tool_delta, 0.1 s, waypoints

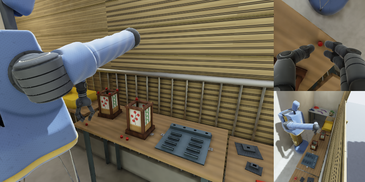R -407 544 1040, -1 100 0, -100 -1 0, 26, tips 0 -25 177, 15 24 178, -15 24 178. Base. Camera 595, -1 31 95, 100 4 0

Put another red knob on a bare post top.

R500500536500500500499t500501500i500500500m500500500 B500501500
